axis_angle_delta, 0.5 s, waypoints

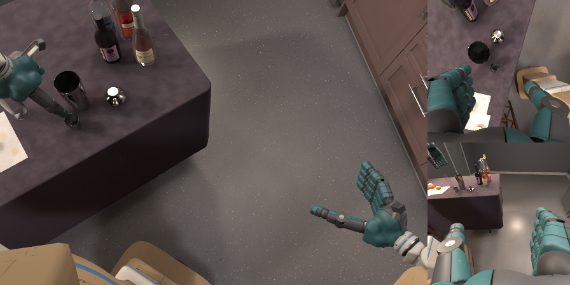R 619 -352 241, 34 85 -41, 91 -40 -9, 156, tips 0 -96 181, 43 93 184, 14 93 184, -14 93 184, -43 93 184. L 400 509 290, 20 -5 -98, -17 -99 1, 121, tips 0 75 181, 43 -72 184, 14 -72 184, -14 -72 184, -43 -72 184. Camera 202 -123 1225, 33 15 -93, 52 -85 5

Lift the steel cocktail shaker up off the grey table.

right position: 0.0 0.0 0.0; rotation: 0.53 -0.83 -0.17 0.1
left position: 6.8 4.6 -4.2; rotation: -0.17 -0.86 -0.48 15.6; gripper: 11.6; thumb: 0.0 -0.2 0.0; index: 0.0 0.2 0.0; middle: 0.0 0.2 0.0; ring: 0.0 0.2 0.0; little: 0.0 0.2 0.0
